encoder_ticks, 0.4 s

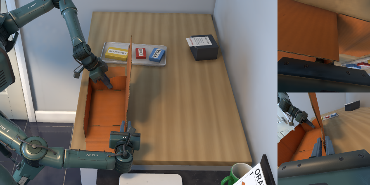R joints 67 29 -64 36 -28 84 -94, 613 -156 63, 3 100 -9, 100 -3 -5, 12. L joints 113 31 -123 109 -113 58 -93, 535 125 32, 54 0 -84, -1 100 0, 2. Torso joints 357. Base. Camera 627 -1321 1187, 2 77 -64, 100 0 3
2814,2378,1316,2452,1735,3003,974,12,3332,2400,651,3283,763,2710,994,2,357,0,0,2048

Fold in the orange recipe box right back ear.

2870,2497,1229,2625,1622,2775,1080,12,3323,2398,642,3289,732,2707,1018,0,356,0,0,2048
